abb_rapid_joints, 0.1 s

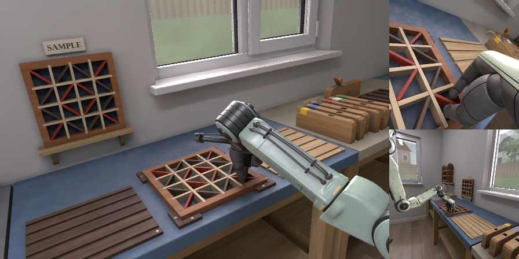R joints 24 6 109 -39 -94 59, 470 -307 26, 2 -10 -100, -3 -99 10, 5, tips 19 39 149, 21 73 150, 8 52 82, -13 48 75. Torso joints 622. Base. Camera 319 378 449, 36 -86 -37, -93 -36 -9
MoveAbsJ [23.5,5.9,109.1,-38.7,-94.2,58.5], vmax, fine, tool0;
g_MoveTo 5.2;
Set_thumb [19.1,38.6,148.7];
Set_index [21.0,73.3,150.2];
Set_middle [8.4,52.5,82.3];
Set_ring [-13.4,48.3,74.7];
Set_torso [622.0];
Set_base [0.0,0.0,0.0];

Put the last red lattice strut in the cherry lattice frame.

MoveAbsJ [23.6,6.5,111.4,-38.6,-96.1,56.3], vmax, fine, tool0;
g_MoveTo 9.7;
Set_thumb [19.1,33.6,148.7];
Set_index [20.0,78.2,150.3];
Set_middle [8.4,50.5,87.3];
Set_ring [-13.3,48.3,78.2];
